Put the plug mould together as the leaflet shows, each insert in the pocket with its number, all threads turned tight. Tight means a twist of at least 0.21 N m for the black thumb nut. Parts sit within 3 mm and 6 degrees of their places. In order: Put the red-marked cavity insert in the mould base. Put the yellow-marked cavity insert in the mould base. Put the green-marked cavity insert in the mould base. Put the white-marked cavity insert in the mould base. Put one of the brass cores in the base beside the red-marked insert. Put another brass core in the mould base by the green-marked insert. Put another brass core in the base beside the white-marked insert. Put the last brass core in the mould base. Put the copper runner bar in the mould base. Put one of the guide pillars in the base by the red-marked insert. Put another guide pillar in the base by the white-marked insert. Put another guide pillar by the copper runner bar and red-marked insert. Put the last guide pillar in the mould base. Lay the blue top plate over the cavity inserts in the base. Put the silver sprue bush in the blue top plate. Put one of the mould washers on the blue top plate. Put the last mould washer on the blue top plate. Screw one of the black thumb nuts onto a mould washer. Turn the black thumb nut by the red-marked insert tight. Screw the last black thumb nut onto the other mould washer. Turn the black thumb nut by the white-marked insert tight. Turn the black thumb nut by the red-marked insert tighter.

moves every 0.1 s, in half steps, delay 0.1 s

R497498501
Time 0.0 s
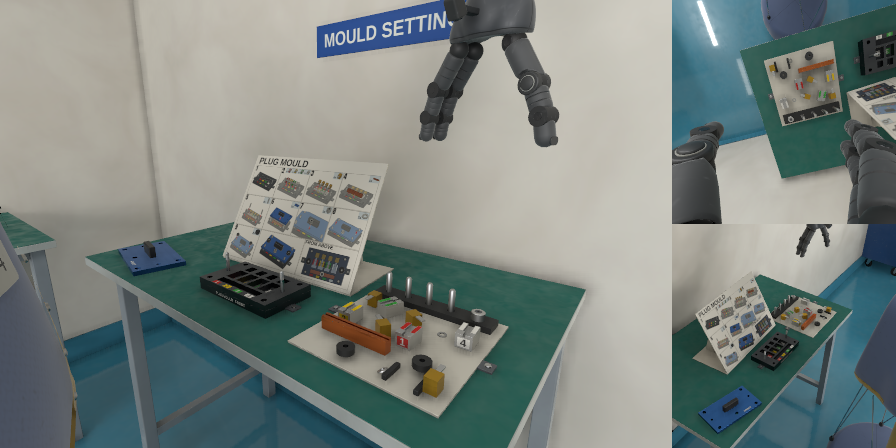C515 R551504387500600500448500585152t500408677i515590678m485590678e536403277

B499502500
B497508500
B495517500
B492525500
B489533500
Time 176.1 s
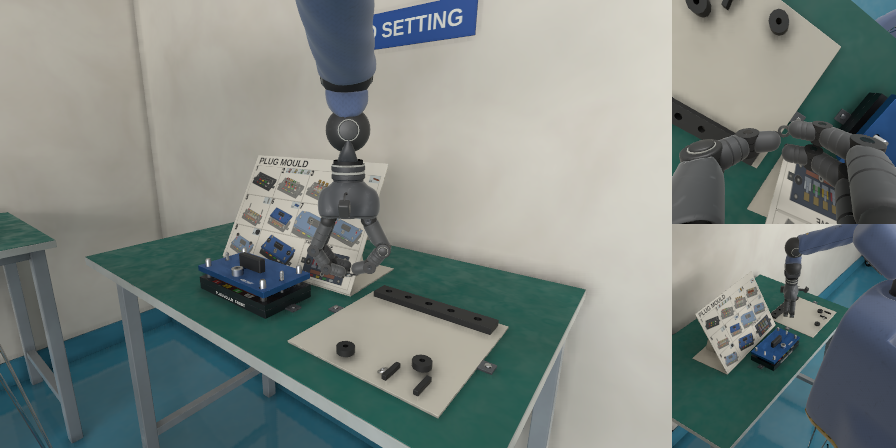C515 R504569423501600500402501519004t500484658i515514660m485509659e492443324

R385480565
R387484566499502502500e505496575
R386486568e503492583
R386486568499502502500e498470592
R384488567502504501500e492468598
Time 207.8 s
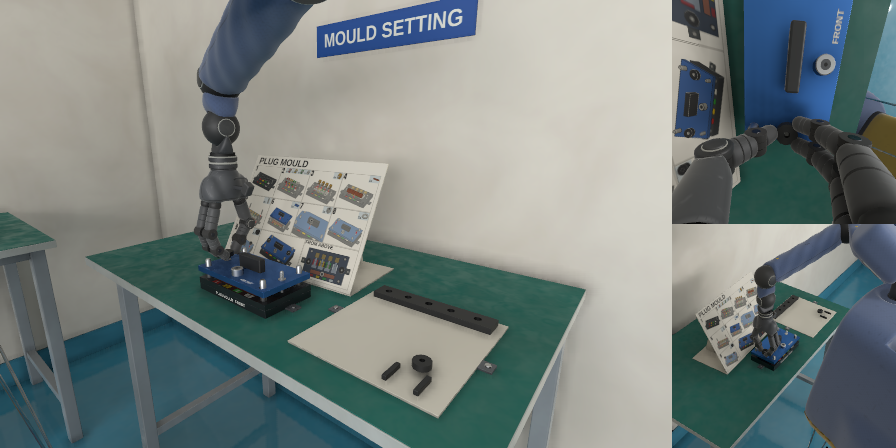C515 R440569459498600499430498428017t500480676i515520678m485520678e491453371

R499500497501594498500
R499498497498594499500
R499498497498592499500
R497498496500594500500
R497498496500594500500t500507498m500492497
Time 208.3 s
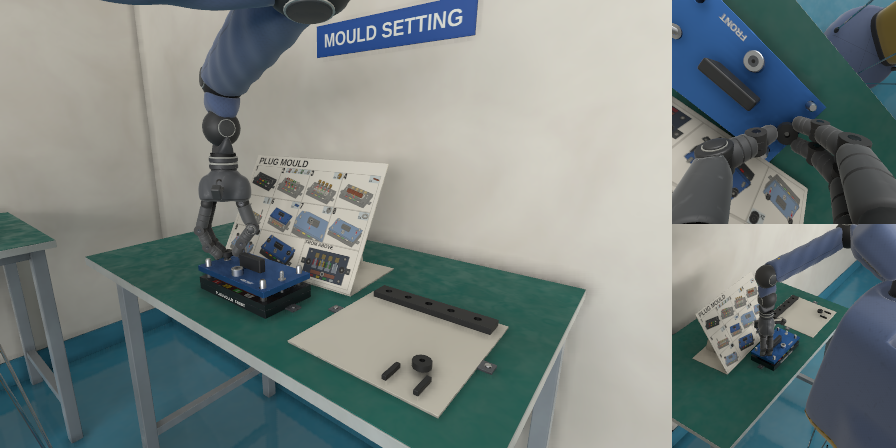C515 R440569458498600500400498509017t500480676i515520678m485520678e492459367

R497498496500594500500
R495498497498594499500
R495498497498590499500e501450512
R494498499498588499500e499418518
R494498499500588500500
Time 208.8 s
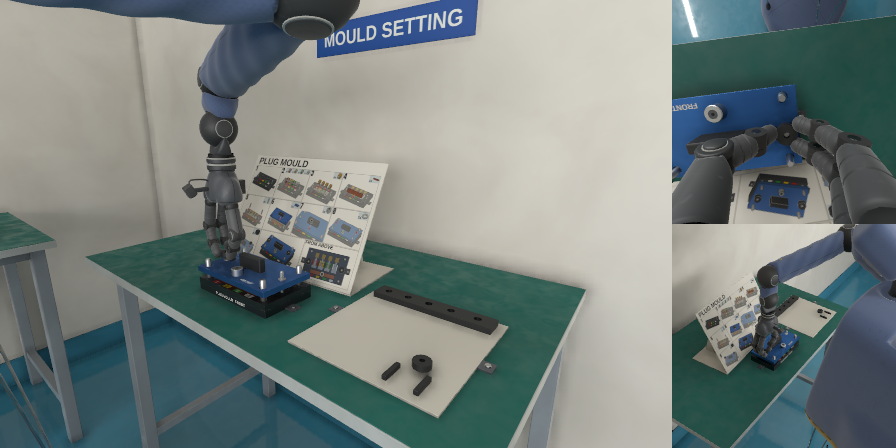C515 R440569457499600501443498582017t500480677i515520678m485520678e492459367

R494498499500590500500e503498495
R495498497500592500500
R494498499500592500500
R495498502500594500500e500518500
R495498502500584500500
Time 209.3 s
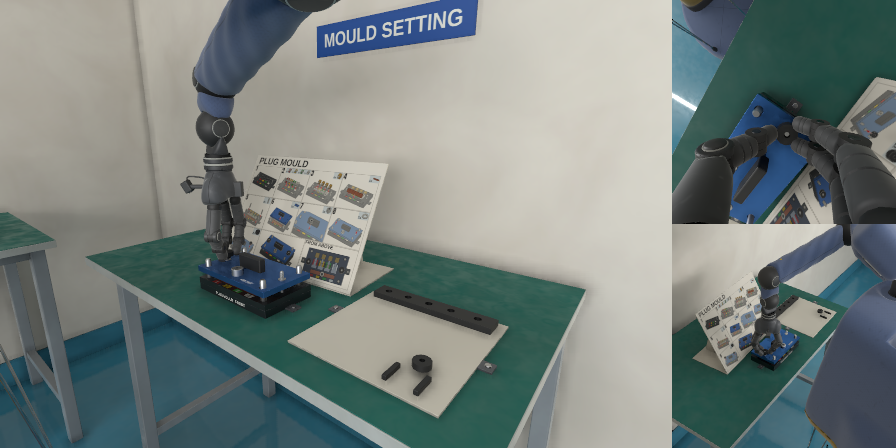C515 R439569457500600502524498597017t500480677i515520678m485520678e492456368

R496498500500548500500
hold
R497498501498502499500
hold
hold
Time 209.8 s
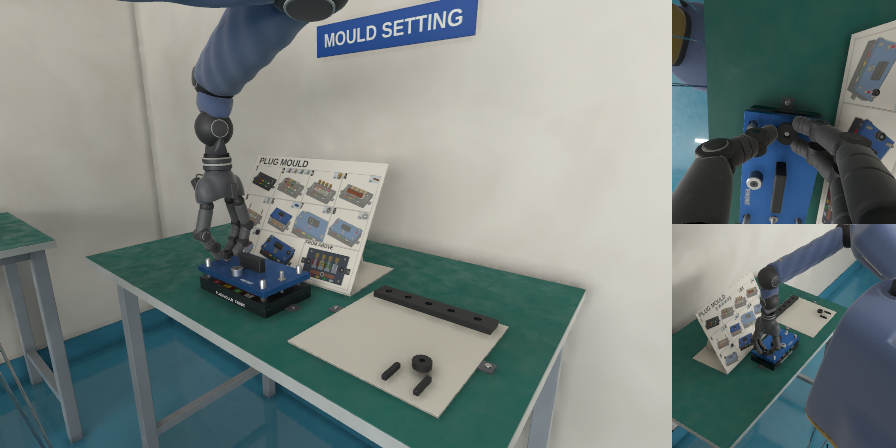C515 R439569457501600501559498581017t500480677i515520678m485520678e492458368

R496498498
Rt500506498m500493498
R497496501500496500500t500503499i500497499m500497499e501490498
R500492504499490502500t500499500i500501500m500501500e502472501
R500492504499468502500t500498500i500502500m500502500e499454506
R500494504499442502500t500497500i500503500m500503500e498458508
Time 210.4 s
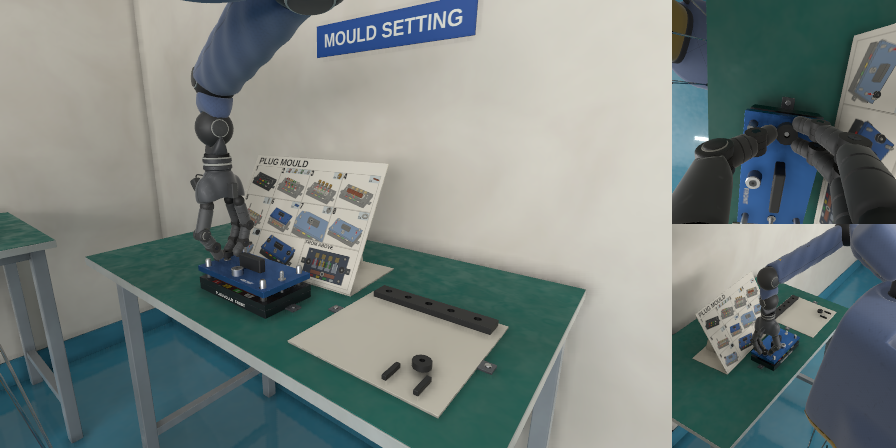C515 R439569458500600501556499583019t500479677i515521678m485521678e491455369

R499496502500426500500t500497500i500504500m500504500
R499496502500418500500t500495499i500504500m500505500
R500498500500410500500t500496499m500503500
R500498500500406500500t500498499m500501500e497480505
R497498501500402500500
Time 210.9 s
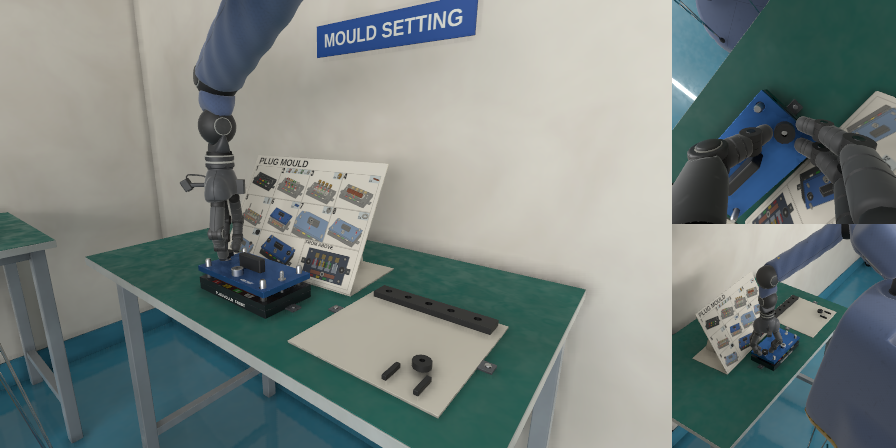C515 R439568458499600500492500600030t500473677i515525678m485526678e491447371

R496496503500404500500t500501500
R499498502500404500500e498486504
R501498503501404498500
R499496502501404498500e496478503
R497496501500406500500
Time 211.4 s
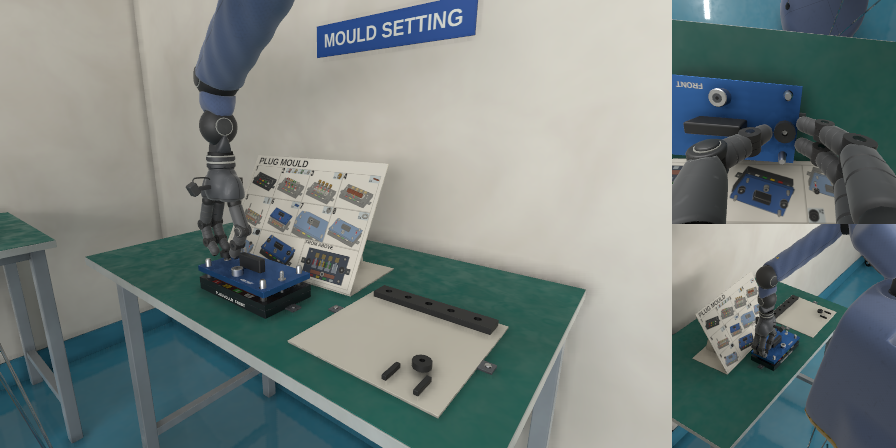C515 R440568458500600500412500548030t500473676i515526678m485526678e490440374

R497496501500404500500e496480507
R498496504500406500500
R496500503500410500500
R496500503500410500500e500504500
R497496501500406500500
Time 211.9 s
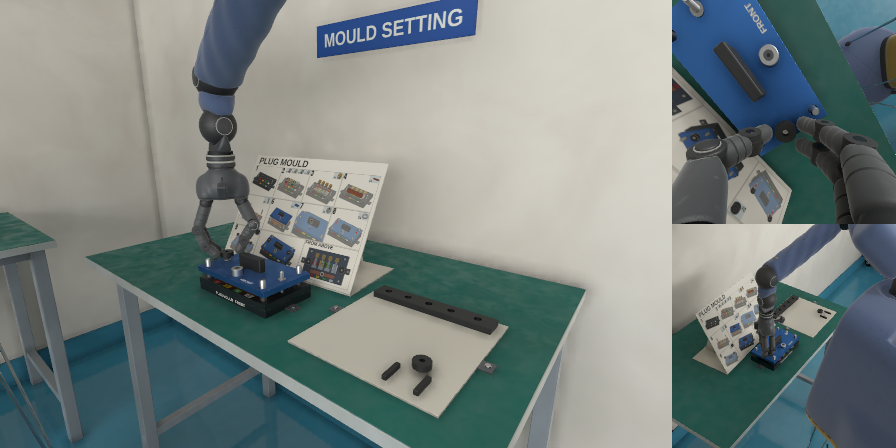C515 R440569458500600499404500472030t500473676i515526678m485526678e489436376

R497498501500404500500
R496498503500406500500e493478508
R496498503501406498500
R495496502501404498500
R496496503500404500500e496478507
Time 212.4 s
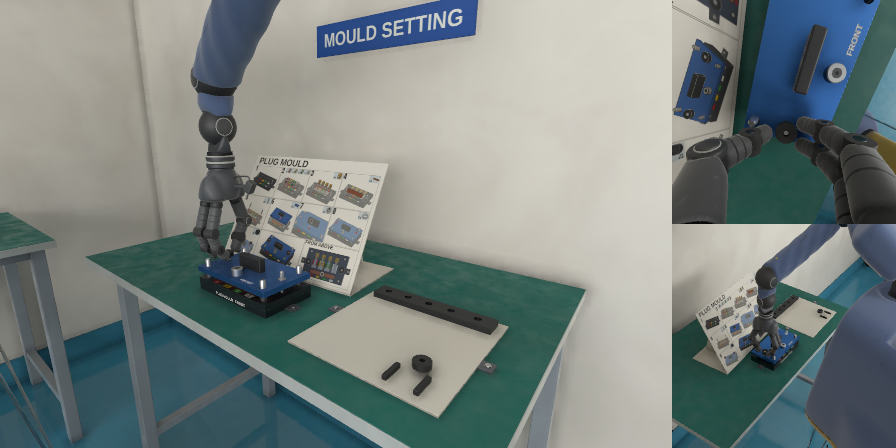C515 R439569459501600500469500405030t500473676i515526678m485526678e487431378

R497498501500404500500
R496498500500406500500
R496498500500406500500e494482506
R497496501500404500500
R496496498500404500500e493476505
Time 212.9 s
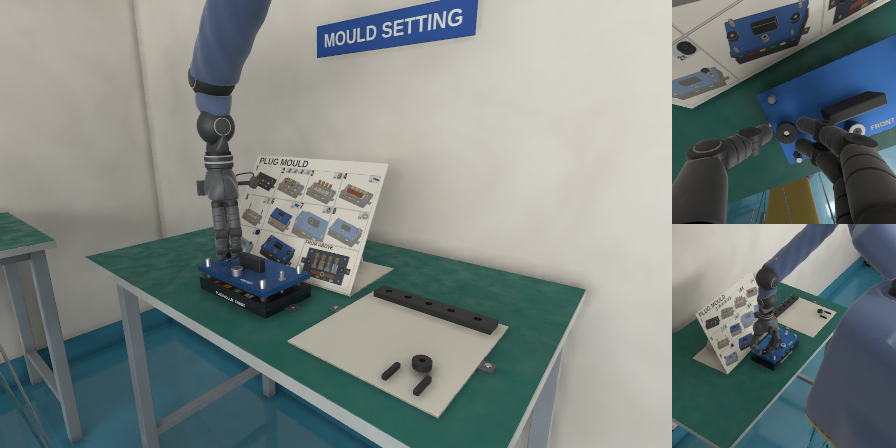C515 R439568459501600500547500412030t500473676i515526678m485526678e486426381

R496498498500404500500
R496498500500404500500
R496498500500402500500e492476507
R498498499500402500500
R498496499500406500500t500501500i500498500m500499500
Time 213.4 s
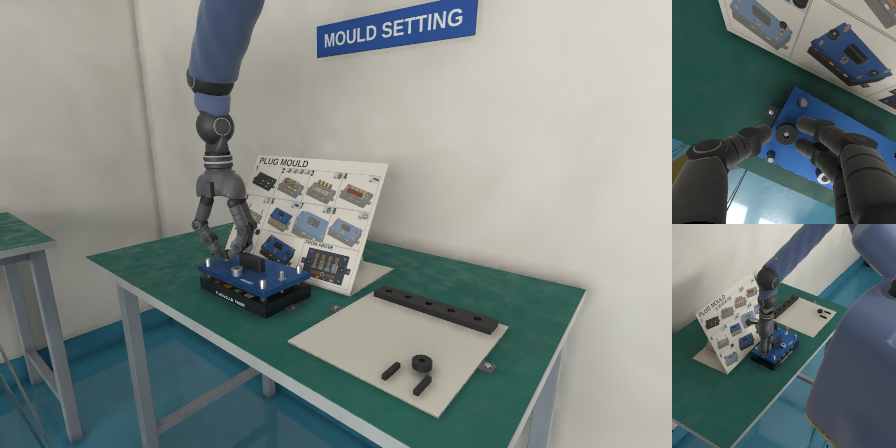C515 R439569458500600500598500483030t500473676i515526678m485526678e483419383

R496498498500436500500t500504500i500494500m500495500
R497498501500478500500t500504500
R499496502500500500500t500504500i500494500m500495500
R497496501500506500500t500504500i500494500m500495500
R497498501500532500500t500499500i500494500m500495500e506508494
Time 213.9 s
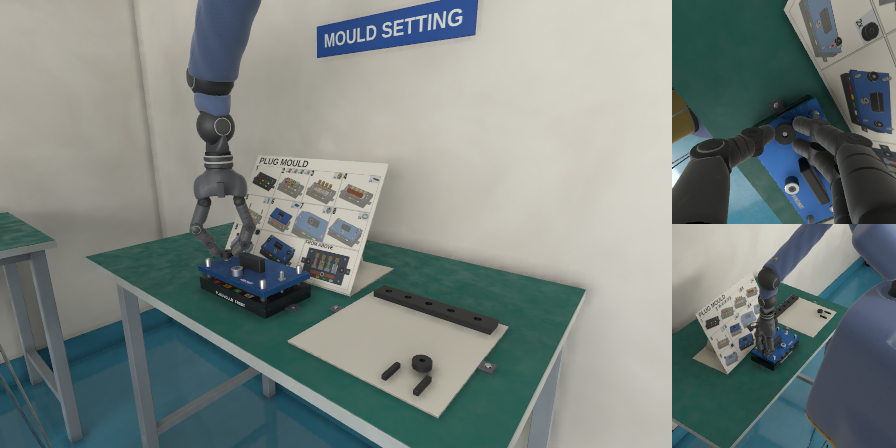C515 R439568458500600500596500528022t500477676i515520678m485522678e482416384

R496498503500568500500t500499500i500498500m500500499
R496498503500590500500t500504499i500498499m500497499
R497500501500598500500t500508498i500495498m500494498e511528488
R498498499500596500500t500511496i500493497m500491497
R498498499500598500500t500509497m500491497
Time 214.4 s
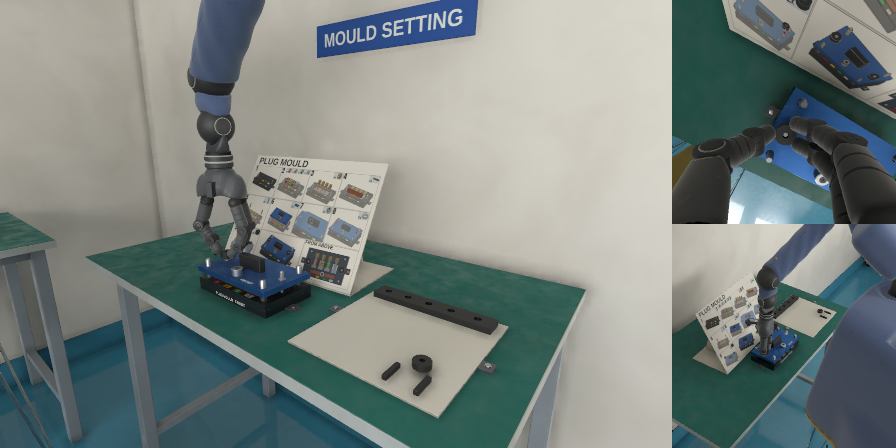C515 R439568459500600501595500468018t500478676i515516678m485521678e484421382

R496498500498598499500t500509497i500493497m500490497e510530490
R496498500498598499500t500509497m500491497
R496498500500596500500e507526490
R496498500500596500500
R496498500500598500500
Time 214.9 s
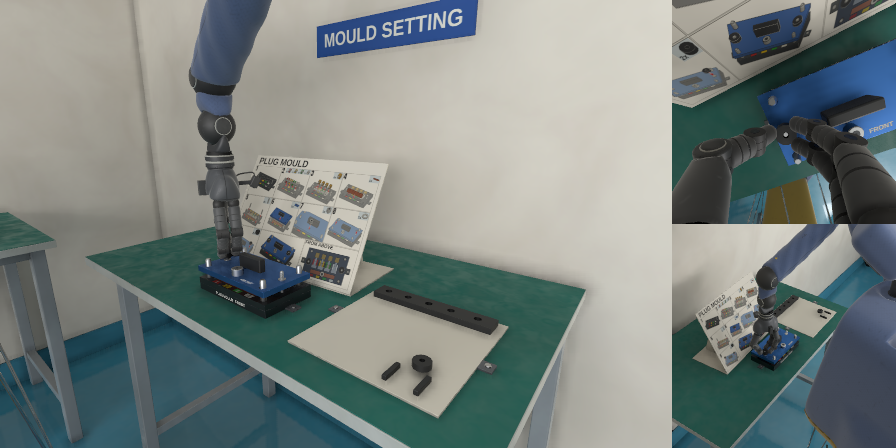C515 R440568459501600500533500406017t500479676i515516678m485521678e486427380

R496498500500596500500e508528489
R495500502499596502500
R495498502499598502500e507528490
R495498502500596500500
R495500502500598500500e506526489
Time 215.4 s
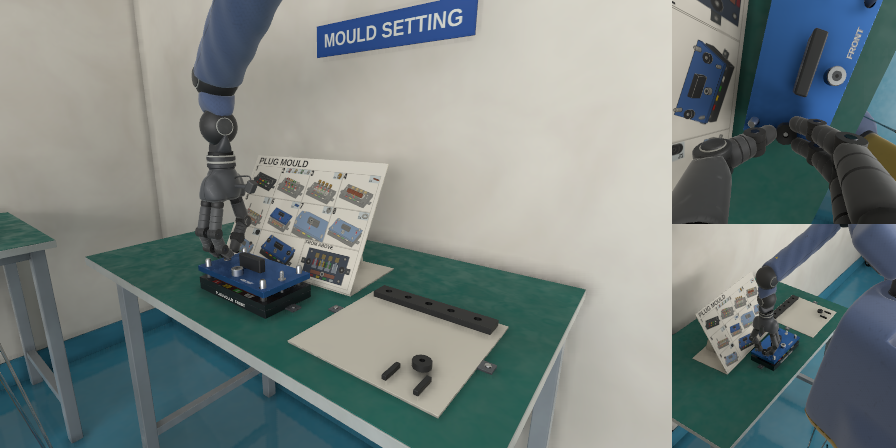C515 R440568458500600500438500421017t500479676i515516678m485521678e489435376

R494498503500596500500
R494498503500598500500
R495498504500598500500e505526491
R495498504500598500500
R495498504500596500500
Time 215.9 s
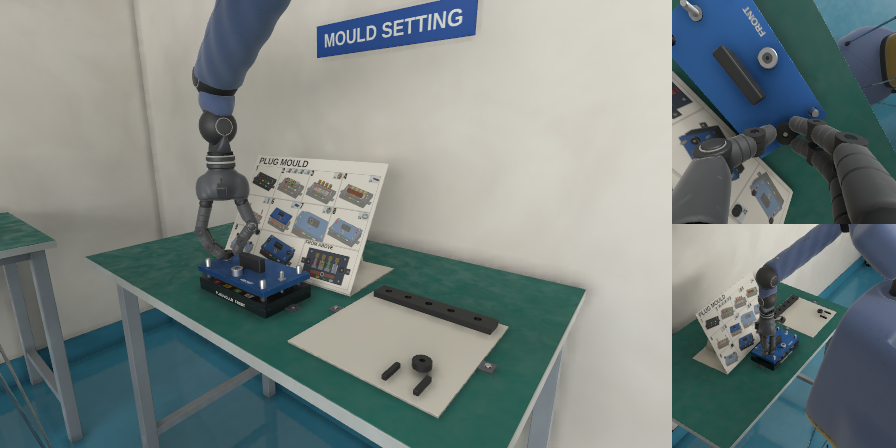C515 R440568458500600499400500491017t500479676i515516678m485520678e490440374

R495498504500598500500e506526485
R498500504500598500500
R498498504500598500500e504522488
R498498504500596500500
R498500504501596498500e504524488
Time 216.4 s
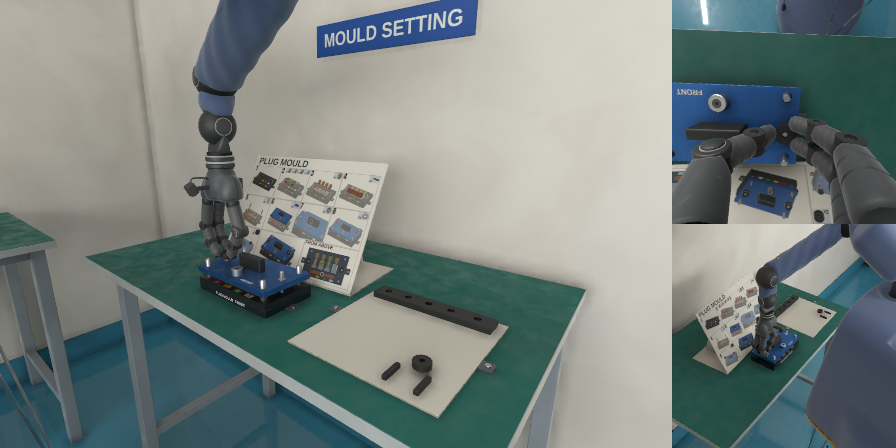C515 R439568458499600499438500579017t500478676i515516678m485520678e491447372

R498498504501596498500
R498498504500598500500e504520488
R498500504500598500500
R499500502501598498500
R499498502501598498500
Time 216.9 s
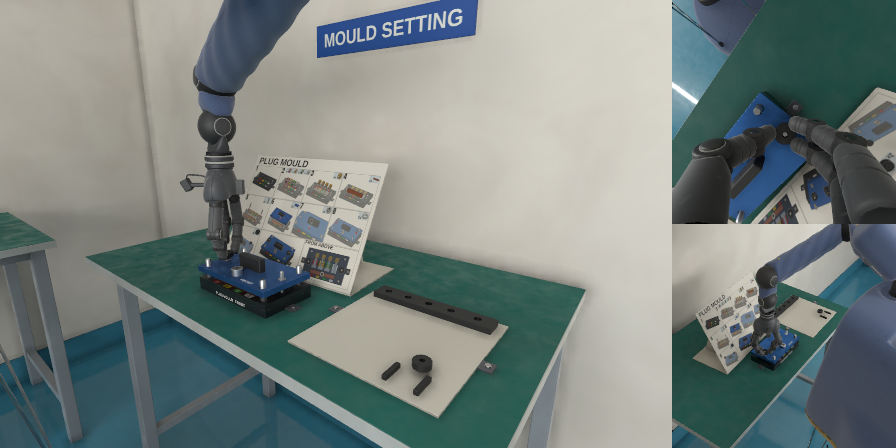C515 R439569458499600500514500599017t500478676i515515678m485520678e491451371

R499500502500576500500e502514492
R500500500500536500500
hold
hold
R500498500501494498500t500508498i500496499m500494499e503490499
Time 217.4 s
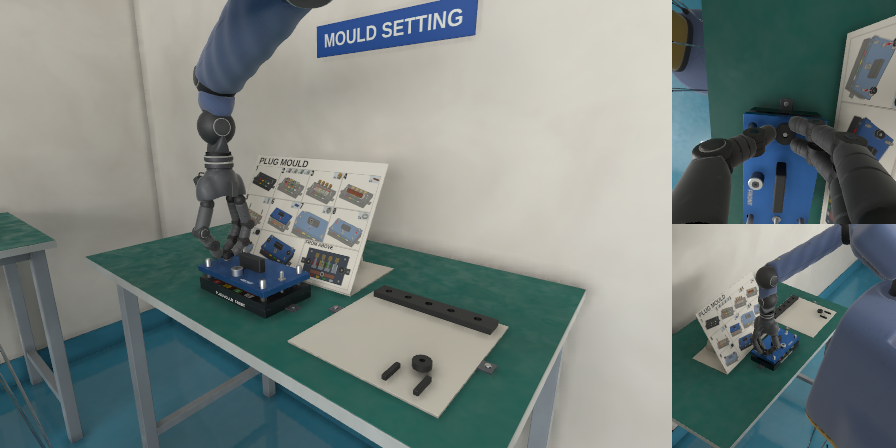C515 R439569458499600500562500578016t500478676i515515678m485520678e491454370

R500498500501484498500t500503499i500499499m500498499e496472507
R500500500500460500500t500499500i500501500m500501500e495460509
R500500500500436500500t500498500i500502500m500502500
R500498500500420500500t500497500i500503500m500504500e498476504
R500498500500412500500t500496500i500504500m500505500
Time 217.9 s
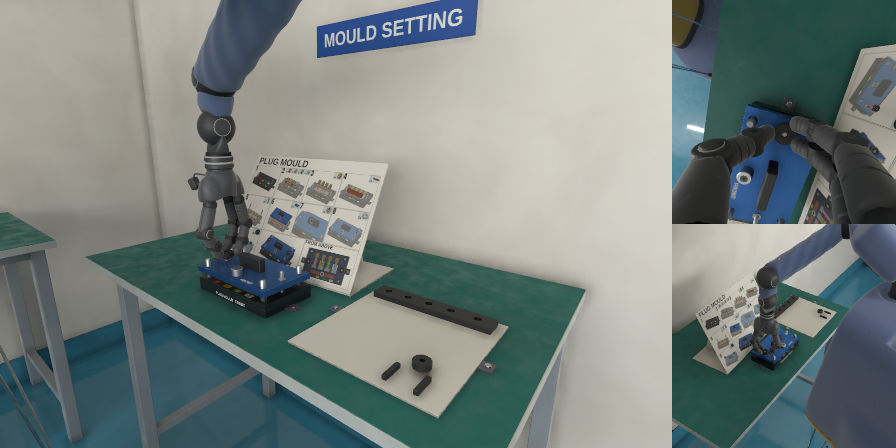C515 R439569458500600500539500592020t500476677i515517678m485521678e491447371

R499498502500406500500
R498500499500406500500m500502500e498482504
R499496502501404498500t500501500i500502500
R499496502501404498500t500501500i500504500
R499498502500402500500e497482505
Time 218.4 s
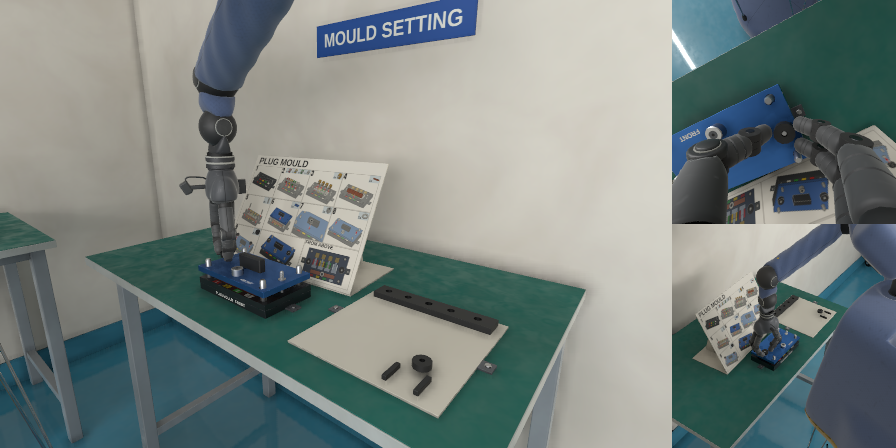C515 R439569458500600500448500585028t500473677i515522678m485525678e490441374

R499496502500404500500i500503500
R499496502500406500500t500499500
R497498501500410500500e497496501
R498498504500408500500
R496498503500408500500
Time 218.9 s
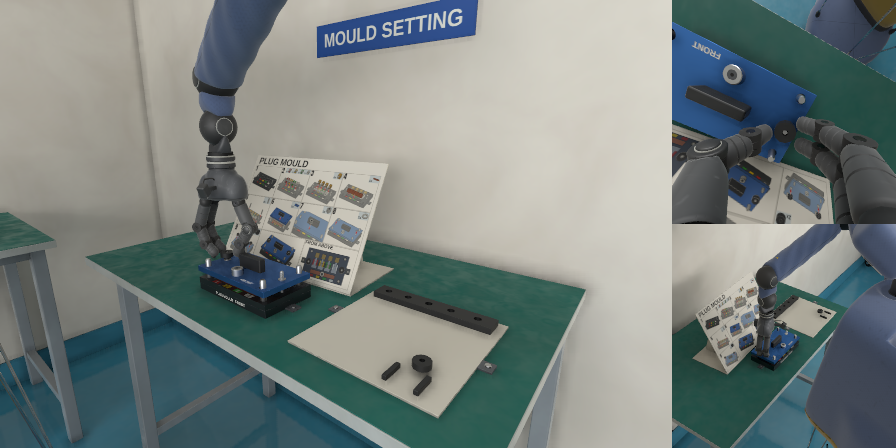C515 R440569458500600500403500522030t500473677i515525678m485525678e489437375

R498494504500406500500
R496498503500402500500
R496498503501404498500e495478509
R497498501501404498500
R497498501500402500500e495478509
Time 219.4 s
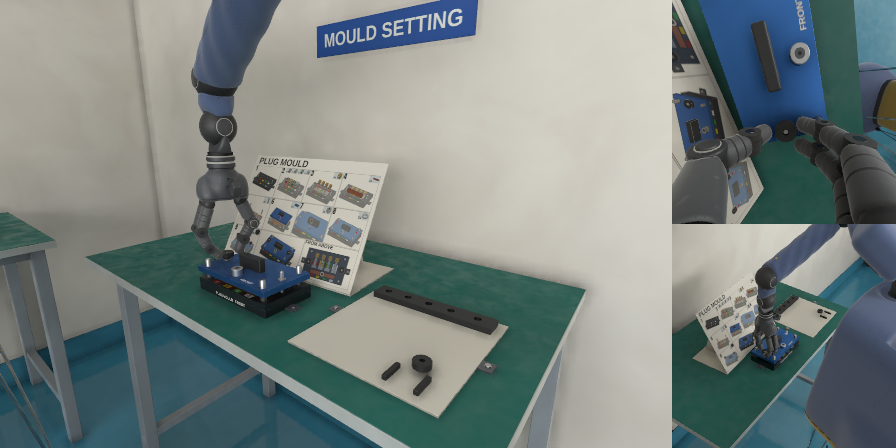C515 R440569459500600499421500439030t500473677i515525678m485525678e487432378

R495498502500404500500
R496498503500404500500e493476508
R497498501500404500500
R497496501500404500500
R496496500500404500500e493478508
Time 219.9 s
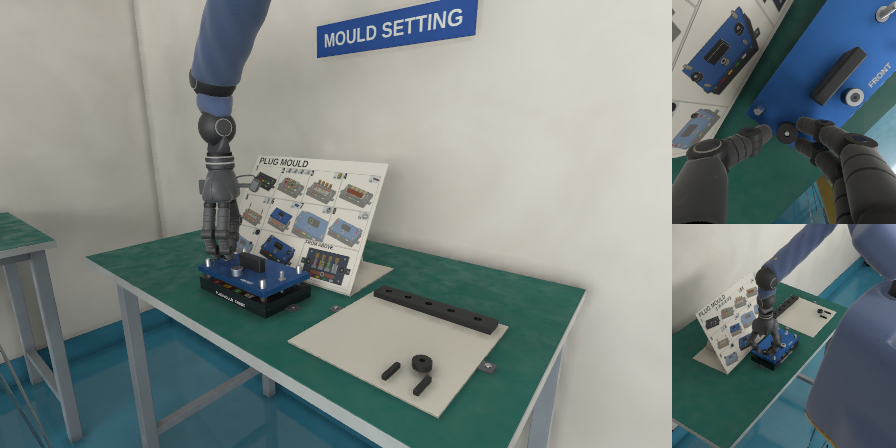C515 R439569459500600500499500400030t500473677i515525678m485525678e485426381

R496498500500404500500
R496498500500404500500e491474509
R496498500500404500500
R498496499500404500500
R496496498500404500500e492478507
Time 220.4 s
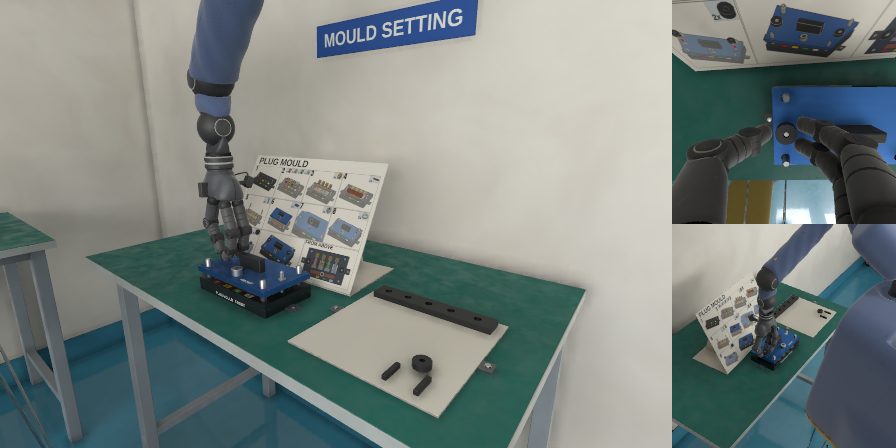C515 R439569459500600500578500437030t500473677i515525678m485525678e482418384

R496498498500404500500
R497498501500404500500e491476509
R498498499500410500500t500505500i500496500m500496500
R496496498500446500500i500495500m500495500
Rt500505500
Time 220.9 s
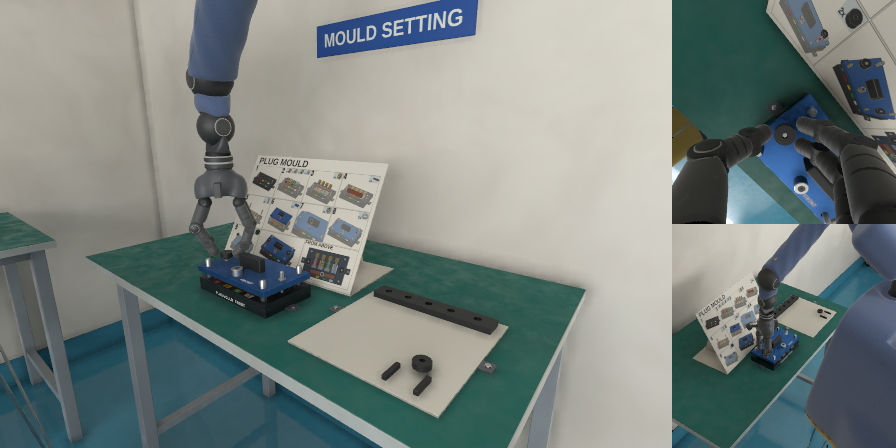C515 R439569458500600500598500521028t500474677i515525678m485525678e479412388

R497498501500502500500t500505500i500495500m500495500
R499498502500510500500t500501500i500495500m500495500
R498498504500542500500i500495500m500501500
R498498504500578500500i500495500m500501499e511520488
R497500501500596500500t500505498i500499499m500496498
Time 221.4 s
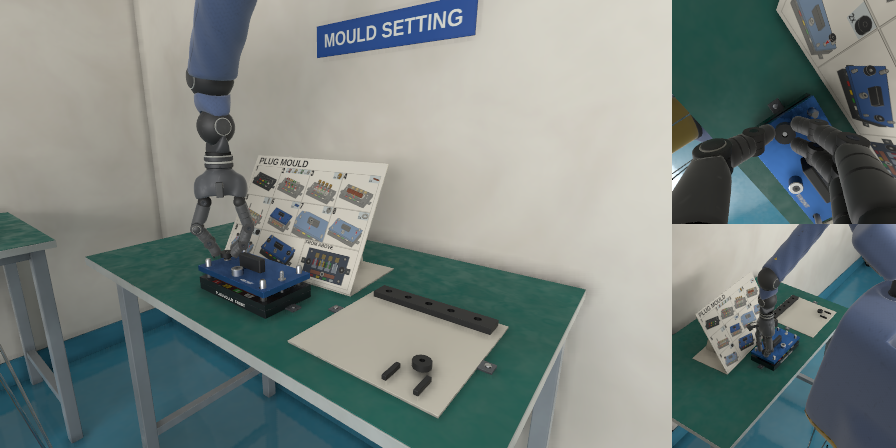C515 R439569458500600500599500515020t500477677i515518678m485521679e480413387

R497500501500598500500t500509497i500498499m500491498
R497498501500596500500t500512496i500494497m500490498e514532487
R497498501500596500500i500493497
R497500501500596500500m500490497e510528490
R497498501500598500500
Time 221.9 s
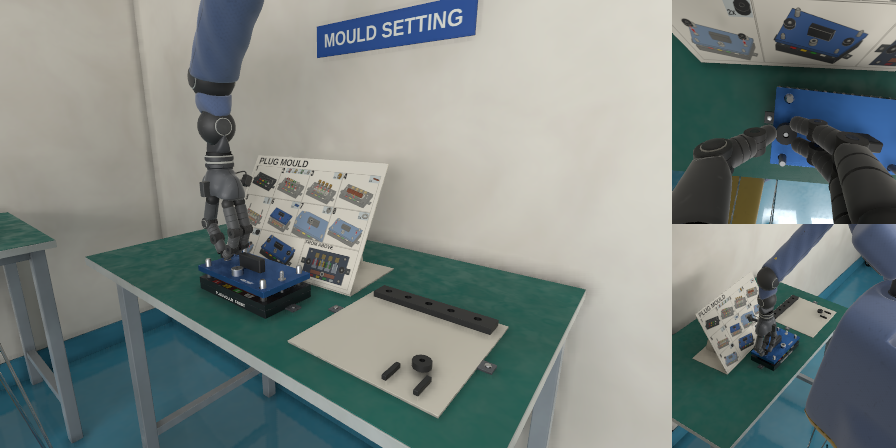C515 R439569459500600500573500432017t500479677i515517678m485521679e483419383

R496498500500598500500
R496500500500596500500e510532490
R496500500498596499500
R495498502500596500500e507528490
R495498502500598500500
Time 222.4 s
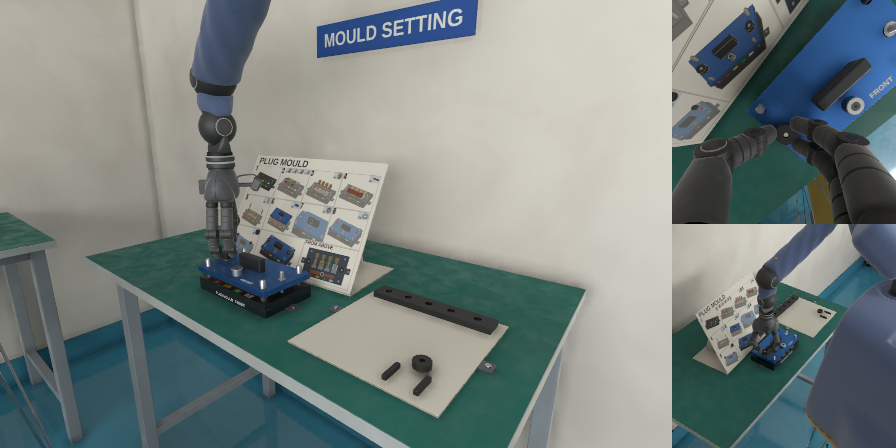C515 R440569459501600500491500400017t500479677i515517677m485521678e486426380

R495500502500598500500e509528487
R495500502500598500500
R494498503500598500500
R494498503500596500500e508528489
R495500504500598500500
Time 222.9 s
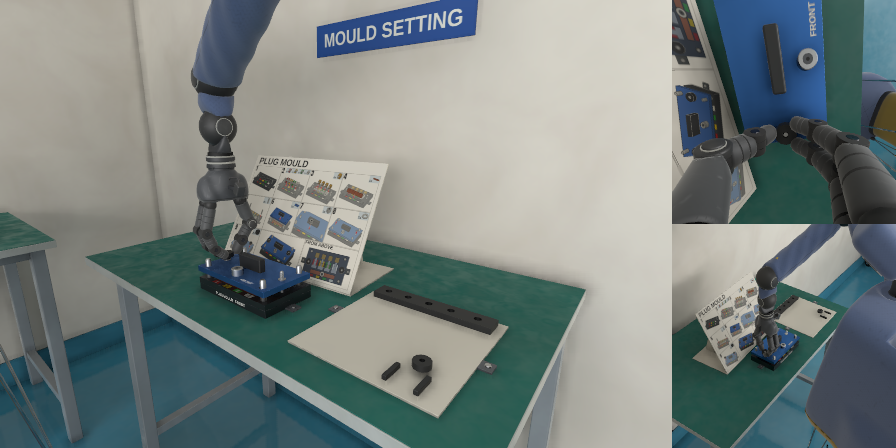C515 R440569458500600499416500445017t500479677i515517677m485520678e488433377

R495500504500598500500e507526488
R495498504502596501500
R495498504500596500500e507526488
R495500504500598500500
R497500505500598500500e505524491
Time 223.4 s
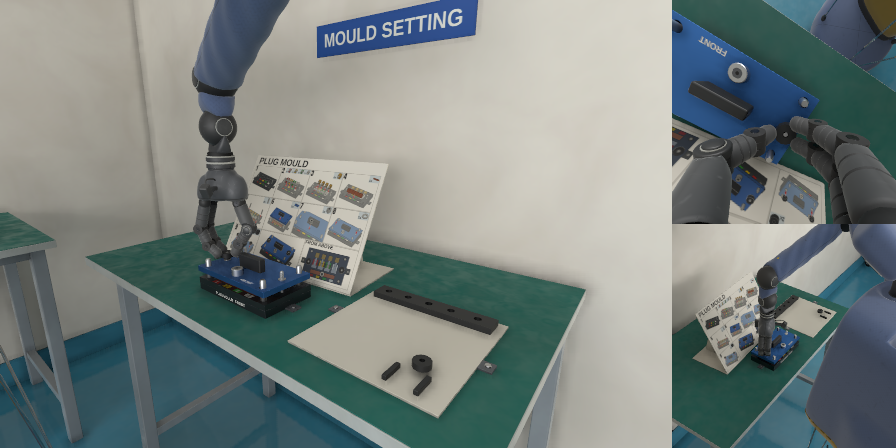C515 R440569458500600499409500541017t500478677i515517677m485520678e490441374

R497498505500596500500
R497500505501598498500e506524485
R498500504501598498500
R498498504500598500500e505522487
R498500504500598500500i500495499
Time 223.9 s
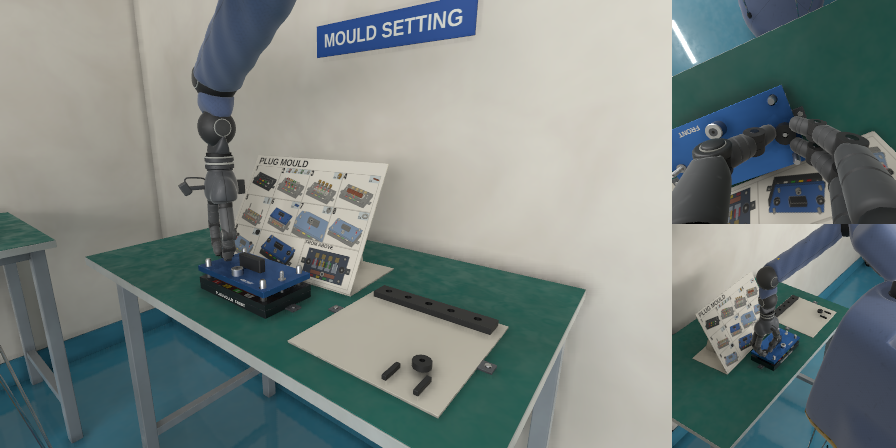C515 R439569458500600500467500594017t500478677i515516677m485519678e490445372

R498500504501596498500
R498498504501598498500e503522490
R499500502500594500500
R499500502500564500500
R499500502500526500500
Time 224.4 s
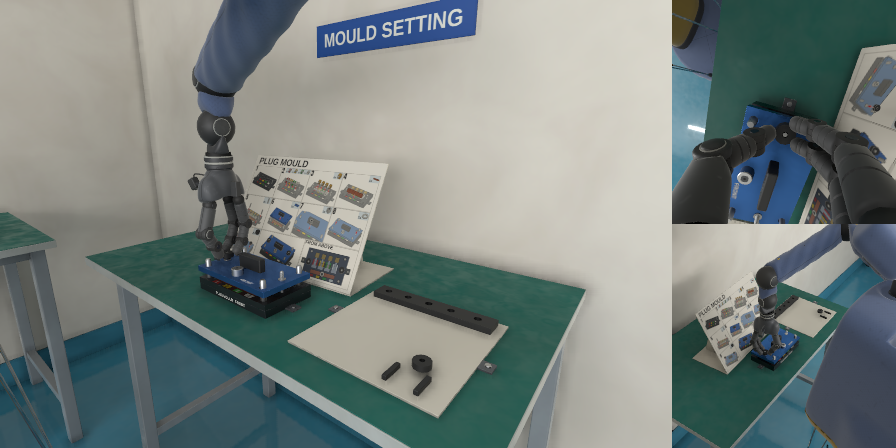C515 R439569458499600500553500585017t500478677i515516678m485520678e491451371

R500500500501506498500
hold
hold
R500500500500492500500t500509497i500496499m500492497e500482500
R499500502500482500500t500504499i500498500m500497499e496464507
